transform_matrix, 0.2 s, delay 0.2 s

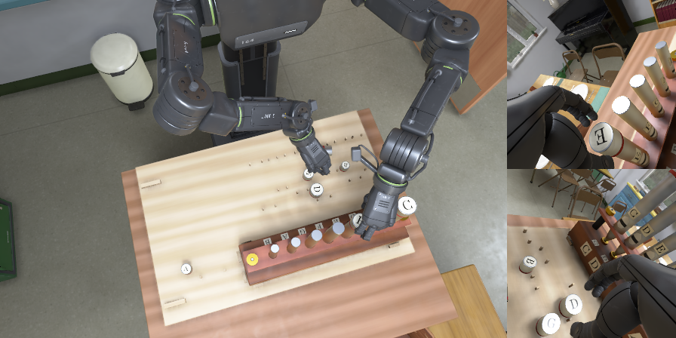R 444 37 140, 0 0 -100, 87 49 0, 40, tips 12 13 104, 20 65 105, 6 66 105, -8 34 55, -18 33 50. L 648 56 301, 0 -2 -100, -87 49 -1, 45, tips 12 -10 104, 20 -68 105, 5 -68 105, -9 -34 55, -18 -33 50. Base. Camera 753 -219 1133, -32 8 -94, 27 96 -1
right matrix: -0.486 0.874 -0.002 0.444 0.874 0.486 -0.005 0.037 -0.003 -0.004 -1.000 0.140; gripper: 0.040; thumb: 0.012 0.013 0.104; index: 0.020 0.065 0.105; middle: 0.006 0.066 0.105; ring: -0.008 0.034 0.055; little: -0.018 0.033 0.050
left matrix: -0.493 -0.870 -0.003 0.648 -0.870 0.493 -0.018 0.056 0.017 -0.007 -1.000 0.301; gripper: 0.045; thumb: 0.012 -0.010 0.104; index: 0.020 -0.068 0.105; middle: 0.005 -0.068 0.105; ring: -0.009 -0.034 0.055; little: -0.018 -0.033 0.050
base: 0.000 0.000 0.000

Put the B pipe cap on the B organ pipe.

right matrix: -0.500 0.866 0.004 0.447 0.866 0.500 -0.005 0.129 -0.006 0.001 -1.000 0.107; ring: -0.008 0.033 0.055
left matrix: -0.442 -0.895 -0.056 0.578 -0.885 0.446 -0.137 0.119 0.147 -0.011 -0.989 0.316; index: 0.020 -0.069 0.105; little: -0.017 -0.033 0.050
